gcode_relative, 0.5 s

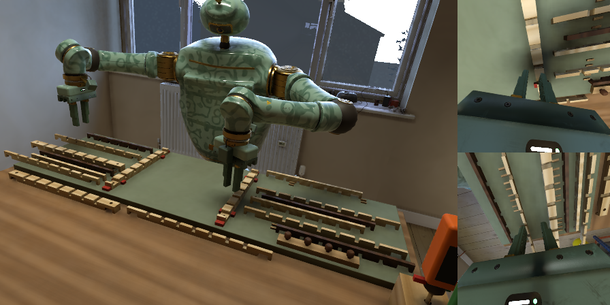R 480 -359 904, 0 0 -100, 100 0 0, 30. L 544 207 851, -1 -1 -100, 40 92 -1, 22. Base. Camera 1196 416 1231, -87 -30 -39, -36 93 8

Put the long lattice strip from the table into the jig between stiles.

T2 G91 G1 X44.0 Y-11.4 Z0.0 A0.0 B0.1 C-21.1 S22.4
